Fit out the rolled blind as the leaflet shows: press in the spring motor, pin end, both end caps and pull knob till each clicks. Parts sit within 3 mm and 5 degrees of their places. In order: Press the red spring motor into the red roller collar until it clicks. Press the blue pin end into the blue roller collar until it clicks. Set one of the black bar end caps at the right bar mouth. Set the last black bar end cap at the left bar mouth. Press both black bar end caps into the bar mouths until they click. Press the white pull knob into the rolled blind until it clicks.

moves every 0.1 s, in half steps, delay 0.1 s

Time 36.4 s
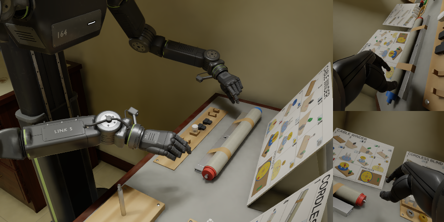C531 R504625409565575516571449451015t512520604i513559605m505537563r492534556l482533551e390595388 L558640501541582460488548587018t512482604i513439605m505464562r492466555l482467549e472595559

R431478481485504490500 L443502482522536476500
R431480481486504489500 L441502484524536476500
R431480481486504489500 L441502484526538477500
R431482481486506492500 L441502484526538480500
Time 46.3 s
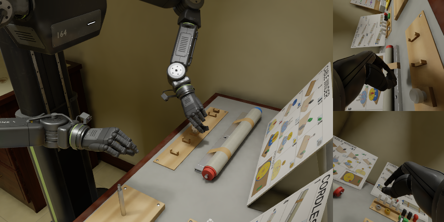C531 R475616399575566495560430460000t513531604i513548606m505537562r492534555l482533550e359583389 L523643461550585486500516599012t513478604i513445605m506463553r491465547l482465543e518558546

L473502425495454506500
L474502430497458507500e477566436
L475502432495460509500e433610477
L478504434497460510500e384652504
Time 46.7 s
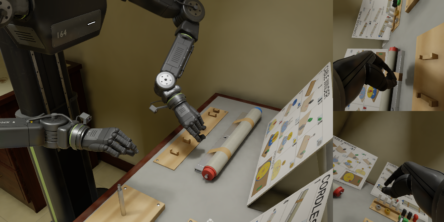C531 R475616399575566495559430460000t513531604i513548606m505537562r492534555l482533550e359583389 L519643449549587496475519595012t513478604i513445605m506463553r491465547l482465543e517567532

L483510441498458512500e360658496
L490516446500454516500e367632465
L493520445502452517500e389596434
L489520440501452518500e409568415
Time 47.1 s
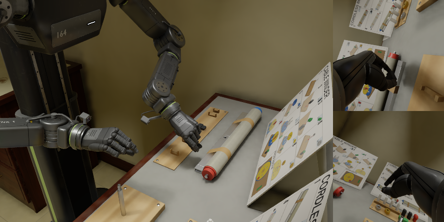C531 R474616399575566495559430460000t513531604i513548606m505537562r492534555l482533550e359583389 L515645438542591506452516586012t513478604i513445605m506463553r491465547l482465543e499589530

R500500500 L489520437502454520500e415552404
L486518435501454518500e414540396
L487518436502456520500e409530389
L490524438501458518500e421514391
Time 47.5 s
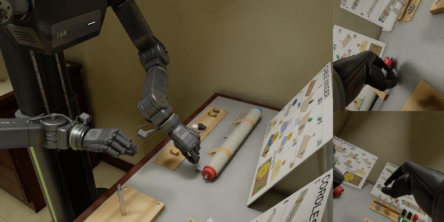C531 R475616399575566495559430460000t513531604i513548606m505537562r492534555l482533550e359583389 L513649427526595517428507569012t513478604i513445605m506463553r491465547l482465543e481600511

L497532443502462517500e452496397
L506536461501472511500e481486421
L513530480501484506500
L515520497
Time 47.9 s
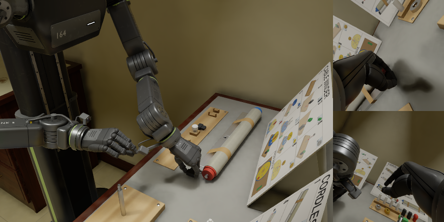C531 R474616399575566495559430460000t513531604i513548606m505537562r492534555l482533550e359583389 L512654420515596522417500556012t513478604i513445605m506463553r491465547l482465543e476600499

hold
hold
L500502503
Lt501482494r500499500
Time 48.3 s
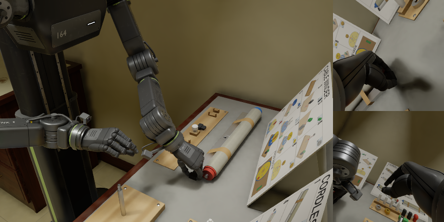C531 R474616399575566496559430460000t513531604i513548606m505537562r492534555l482533550e359583389 L514656419515596522416500554012t513478604i513445605m506463553r491465547l482465543e476599497

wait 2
L502500504
L503500505
L507500508
L505500509e495504503
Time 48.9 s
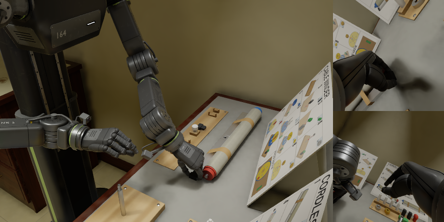C531 R474616399575566496559430460000t513531604i513548606m505537562r492534555l482533550e359583389 L514656420515596522416500555011t512478604i513445605m506463553r491464547l482465543e476599497

L507500511
L504500511
L504500508
hold
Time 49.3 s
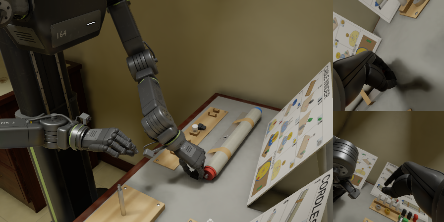C531 R474616399575566496559430460000t513531604i513548606m505537562r492534555l482533550e359583389 L515656421515596522416500555011t512478604i512445605m506463553r491464547l482465543e476600498

hold
Lt501483495i503516495m500499500
L502502504498500499500t500492498i501508498
L500500503495500496500t500501500i499500500m500501500e488504503
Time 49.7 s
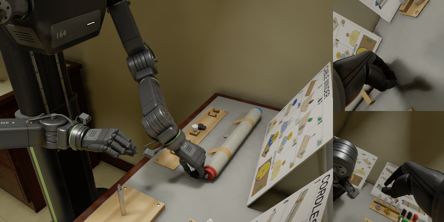C531 R474616399575566496559430460000t513531604i513548606m505537562r492534555l482533550e359583389 L515656421515596522416500555012t512478604i513445605m506462552r491464547l482465543e476600498

L499500504495500493500i500499500m500501500e485506503
L497500503495500493500t500501500i500498500
L496500505495500493500t500502500i500498500
L493496505495500493500t501503500i500497500
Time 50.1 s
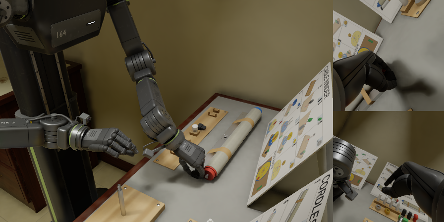C531 R474616399575566496559430460000t513531604i513548606m505537562r492534555l482533550e359583389 L515656421518596520416504555014t511480604i513443605m506463552r491464547l482465543e474600499

L487486497t501504500i500497500
L478472490t501504500i500497500
L471442497494498498500t500501500m500500502r500500501l500500501e477510510
L469418516488496496500m500501505l500501503e465520534
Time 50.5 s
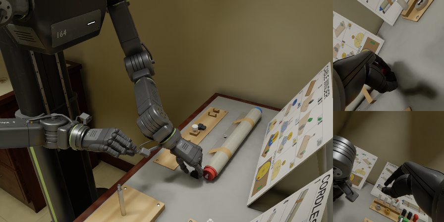C531 R475616399575566496559430460000t513531604i513548606m505537562r492534555l482533550e359583389 L513653420520596518416507554019t512483604i513439605m506463552r491464547l482465543e473601500

R503500503503500503500 L479422539476492491500m500500507r500502505l501503503e464526564
R509500508505500507500 L492442558466488488500m500500507r500501503l500501503e468526585
R524504512513500513500 L502468565458486485500r500502504
R537506517519498521500 L509484566457486483500m500500503l500500501
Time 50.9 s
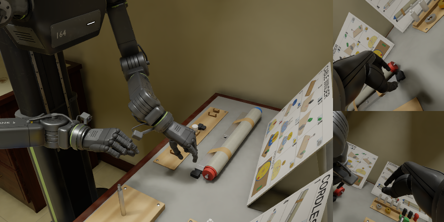C531 R475616399574568497561432459000t513531604i513548606m505537562r492534555l482533550e360583388 L510642425524597506415518549019t512483604i513439605m506464560r492466551l482467546e468605508

R546508519526496526500 L511494563455486482500r500501503l500500501
R551508520529496528500 L512500561454486484500l500500501
R551510523530496529500 L513502564453486485500l500500501
R551510523530496529500 L513502567453486485500r500499501l500500501
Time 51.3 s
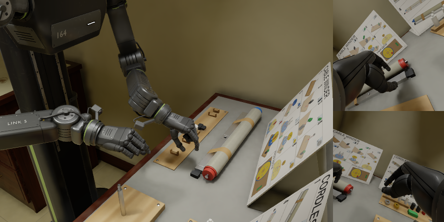C531 R483618402564576508569447451000t513531604i513548606m505537562r492534555l482533550e367585385 L512641434532593484414536536019t512483604i513439605m506464562r492467554l481467548e464607523

R552512524529494531500 L513504570453484488500l501501502
R552514524529494531500 L517504572453482491500
R555520524530494529500 L518504576453480495500
R555528524530496529500 L520504580453478501500
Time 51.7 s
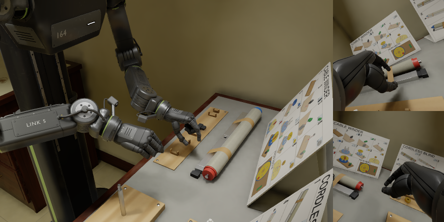C531 R491621406550583522577468446000t513531604i513548606m505537562r492534555l482533550e380586380 L515641444540585465414548517019t512483604i513439605m506464562r492466555l482467550e459606536

R558538526530496529500e588502489 L519504585455478508500
R560552528527496527500 L522504587459476516500
R560568525524496524500 L524504588463476521500
R555584524519498518500 L524504588466476527500
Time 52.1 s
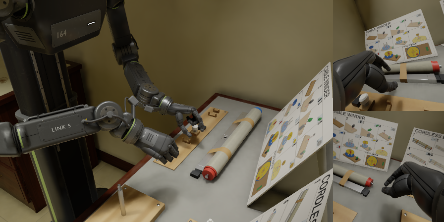C531 R500628411537585537582489444000t513531604i513548606m505537562r492534555l482533550e394587378 L519641457541576450411544495019t512483604i513439605m506464562r492466555l482468550e455604546

R549594522513498513500 L524504586469478532500
R541600520 L522504584471480536500
R532598518 L523502583473480537500
R525590517 L523504583473480537500
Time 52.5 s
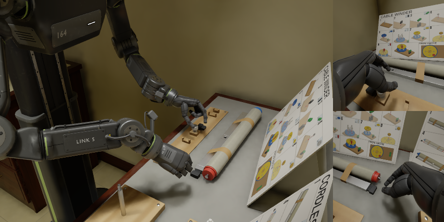C531 R508643414530584544583500445000t513531604i513548606m505537562r492534555l482533550e404591383 L523642471534574441406525477019t512483604i513439605m506464562r492466555l482468550e454600556

R517572517 L521510576475482534500
R513554516 L519516566479484529500
R507532511 L512514546487488520500
hold
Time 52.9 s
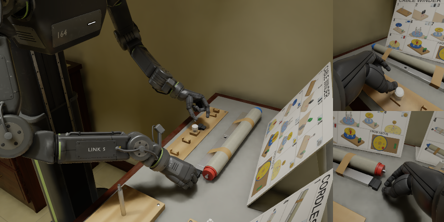C531 R512655417530585544583500445000t513531604i513548606m505537562r492534555l482533550e410596391 L526644483526571434406502465019t512483604i513439605m506464562r492466555l482468550e456593566

hold
hold
hold
hold
Rt499499500
